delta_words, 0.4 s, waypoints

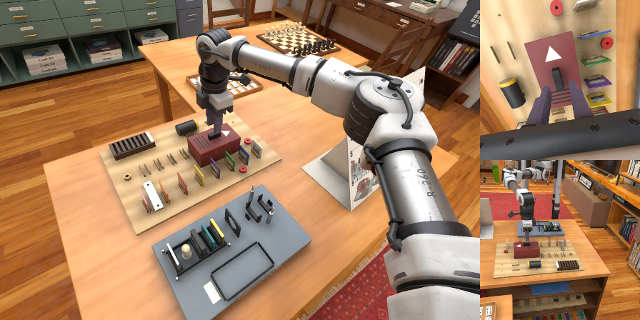R -35 455 536, 0 100 -1, 58 -1 -82, 29. Base. Camera 578, 7 75 66, 100 -9 0

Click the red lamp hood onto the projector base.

R right 1 down 40 away 4 tipaway 1
